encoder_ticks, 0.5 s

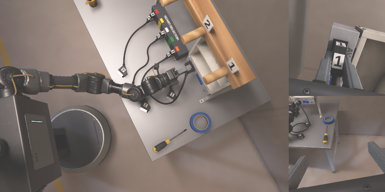R joints 85 104 -3 144 -78 38 -51, 291 -411 1211, 81 30 -51, 41 -90 12, 110. L joints 48 -2 -34 65 40 -28 -83, 838 162 967, 98 20 0, 0 0 100, 19. Torso joints 638. Base. Camera 547 -63 1963, 5 15 -99, 97 -26 1
3013,3230,2019,3684,1156,2480,1468,110,2593,2020,1661,2790,2498,1725,1102,19,638,0,0,2048

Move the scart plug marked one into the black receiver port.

3013,3231,2019,3683,1155,2480,1467,110,2586,2021,1657,2806,2506,1718,1094,37,638,0,0,2048
